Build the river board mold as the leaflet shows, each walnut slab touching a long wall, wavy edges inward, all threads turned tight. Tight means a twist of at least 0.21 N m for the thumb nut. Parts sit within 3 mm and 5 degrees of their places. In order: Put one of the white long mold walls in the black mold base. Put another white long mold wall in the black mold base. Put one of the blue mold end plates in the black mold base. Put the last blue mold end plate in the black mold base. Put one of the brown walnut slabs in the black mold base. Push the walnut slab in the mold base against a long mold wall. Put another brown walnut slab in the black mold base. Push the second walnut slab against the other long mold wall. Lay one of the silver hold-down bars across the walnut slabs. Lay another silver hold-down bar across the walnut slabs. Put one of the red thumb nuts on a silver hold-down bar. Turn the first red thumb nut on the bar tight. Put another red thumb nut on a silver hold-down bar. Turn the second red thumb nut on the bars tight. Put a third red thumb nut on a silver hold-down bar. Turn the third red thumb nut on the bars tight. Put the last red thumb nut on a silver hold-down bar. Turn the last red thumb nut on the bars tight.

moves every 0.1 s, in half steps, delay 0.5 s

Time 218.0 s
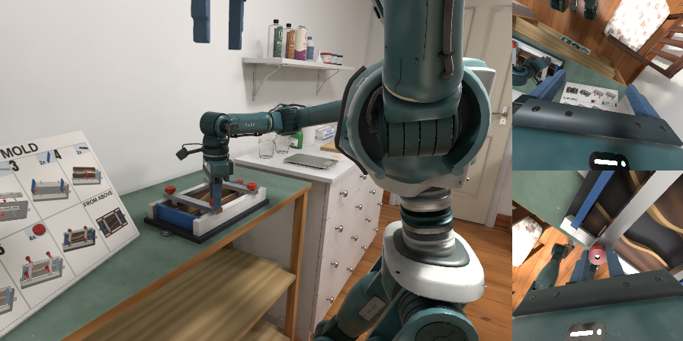C516 R479584460501600500481500598029e530533514 L487489382500600499468499405110e527455321

R496498499500610500500e504524489
R496496499500612500500
R496496499500612500500
R496496499500602500500
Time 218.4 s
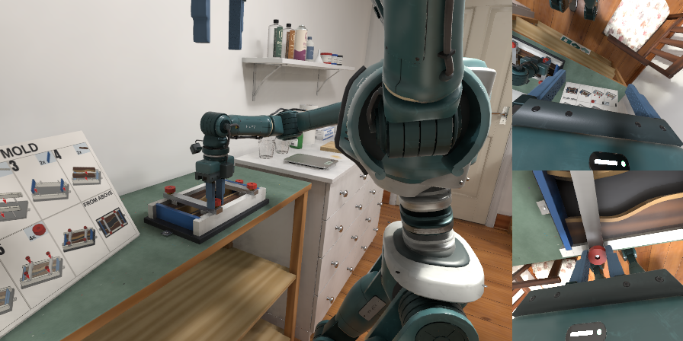C516 R479584460501600500561500579029e531537513 L487489382500600499468499405110e527455321

R496496499500564500500
hold
hold
hold
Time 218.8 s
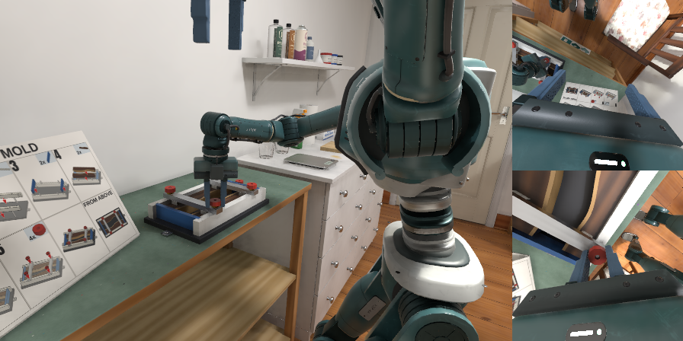C516 R479584460500600500600500507029e532541511 L487489382500600499468499405110e527455321

R500500500500500500500
hold
hold
hold
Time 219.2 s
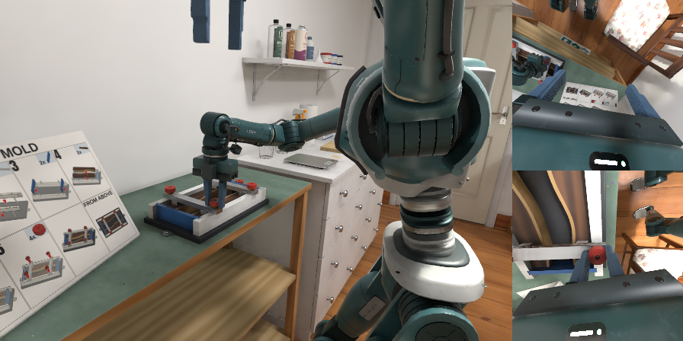C516 R479584460500600500591500459029e532544509 L487489382500600499468499405110e527455321

R498498499500496500513
R496496499500486500500
R498498499500450500500
R500502500500414500500
R501502502500398500500
R502500501500392500500
R500500500500390500500
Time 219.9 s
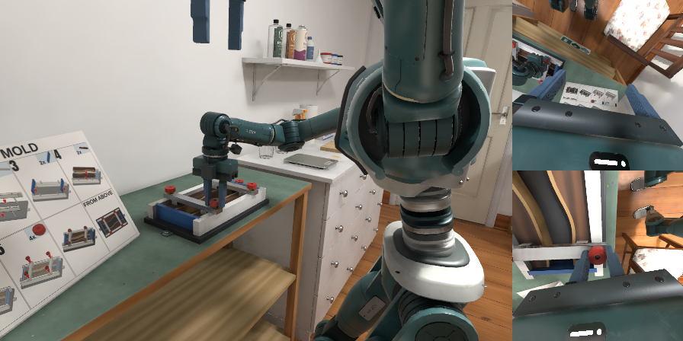C516 R479584460500600500591500459034e532544509 L487489382500600499468499405110e527455321

R500500500500388500500
R500500500500388500500
R500500500500390500500
R500500500500390500500
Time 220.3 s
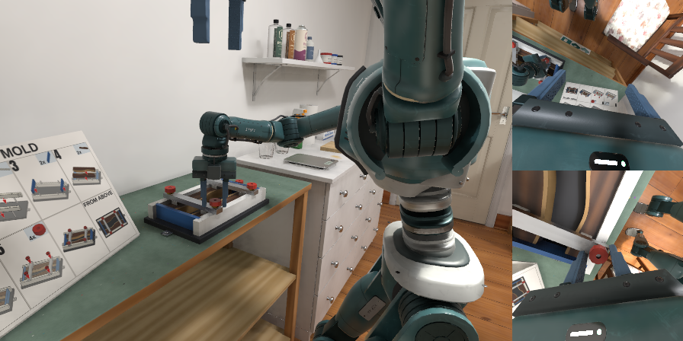C516 R479584460501600500597499524042e531539511 L487489382500600499468499405110e527455321

R500500500500390500500
R501500502500390500500
R499500502500390500500
R500500500500388500500
